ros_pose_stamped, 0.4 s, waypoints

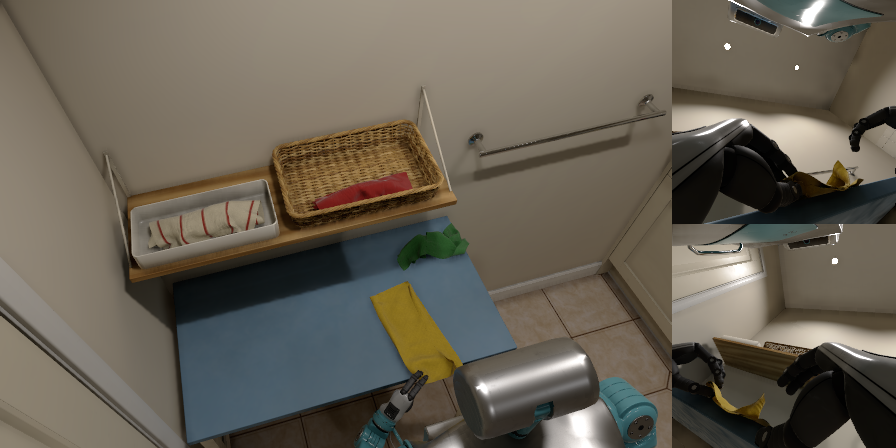R 325 -121 11, 70 70 -18, 13 12 98, 53, tips 15 13 124, 22 81 125, 4 81 126. L 361 24 14, 52 -85 -6, -3 6 -100, 6, tips 16 -36 124, 21 -57 126, 4 -57 125. Base. Camera -85 346 1386, 60 -14 -79, -27 -96 -3
right_pose: {position: {x: 0.3253, y: -0.1210, z: 0.0109}, orientation: {x: 0.294, y: 0.709, z: 0.593, w: 0.245}}
right_gripper: {position: 0.0529}
right_thumb: {thumb_x: 0.0152, thumb_y: 0.0128, thumb_z: 0.1244}
right_index: {index_x: 0.0216, index_y: 0.0806, index_z: 0.1254}
right_middle: {middle_x: 0.0044, middle_y: 0.0808, middle_z: 0.1255}
left_pose: {position: {x: 0.3613, y: 0.0244, z: 0.0145}, orientation: {x: -0.198, y: 0.702, z: -0.658, w: 0.188}}
left_gripper: {position: 0.0060}
left_thumb: {thumb_x: 0.0155, thumb_y: -0.0359, thumb_z: 0.1243}
left_index: {index_x: 0.0211, index_y: -0.0569, index_z: 0.1255}
left_middle: {middle_x: 0.0039, middle_y: -0.0569, middle_z: 0.1255}
base: {forward: 0.0000, left: 0.0000, turn_left: 0.000}

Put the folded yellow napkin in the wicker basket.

right_pose: {position: {x: 0.3250, y: -0.1212, z: 0.0112}, orientation: {x: 0.295, y: 0.710, z: 0.591, w: 0.244}}
right_gripper: {position: 0.0526}
right_thumb: {thumb_x: 0.0155, thumb_y: 0.0131, thumb_z: 0.1243}
right_index: {index_x: 0.0215, index_y: 0.0801, index_z: 0.1254}
right_middle: {middle_x: 0.0044, middle_y: 0.0809, middle_z: 0.1255}
left_pose: {position: {x: 0.3613, y: 0.0244, z: 0.0143}, orientation: {x: -0.205, y: 0.703, z: -0.655, w: 0.187}}
left_gripper: {position: 0.0002}
left_thumb: {thumb_x: 0.0146, thumb_y: -0.0421, thumb_z: 0.1244}
left_index: {index_x: 0.0211, index_y: -0.0478, index_z: 0.1248}
left_middle: {middle_x: 0.0039, middle_y: -0.0478, middle_z: 0.1256}
base: {forward: -0.0001, left: 0.0000, turn_left: 0.000}
